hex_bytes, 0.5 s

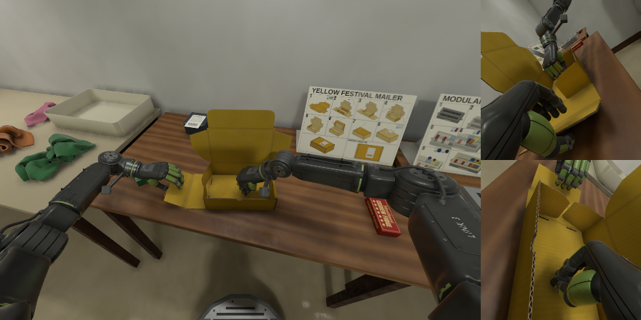R 22 569 395, -2 100 1, -90 -2 44, 0, tips 13 45 122, 21 46 124, 6 49 124, -12 51 122, -28 53 109. L -251 548 401, 47 88 1, -88 47 -2, 34, tips 15 -22 124, 21 -71 125, 4 -72 125, -13 -72 121, -28 -74 109. Base. Head 0 45. Camera 585, 0 71 71, 100 0 0

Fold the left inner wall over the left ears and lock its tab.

800800800800800800FFF800800800800800800800800800800800800800800800800800800800800800CBB8047968008008407FE8018717FF8018757FF7FD880800800800800800800
